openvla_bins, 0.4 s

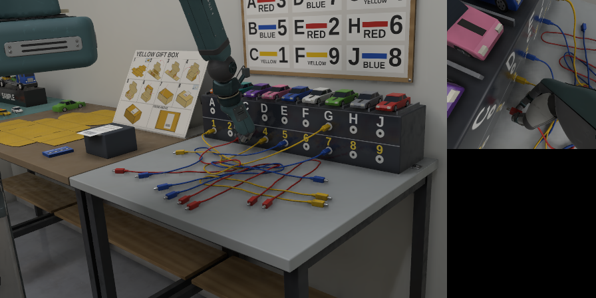R 46 -34 1414, -11 47 87, 54 77 -34, 0, tips 15 38 124, 17 59 126, 7 45 63. Base. Camera 407, -7 -96 -28

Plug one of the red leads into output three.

118 128 119 132 84 81 0 129 134 124 129 121 124 128 128 128 128 128 128
